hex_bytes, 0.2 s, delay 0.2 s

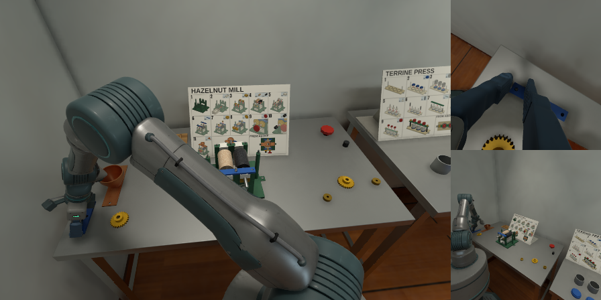R -503 688 405, -38 92 -13, -35 -1 94, 26. Base. Camera 713, -1 67 74, 100 2 0

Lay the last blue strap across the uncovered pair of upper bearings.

77F72A7C5800800800B69800800800
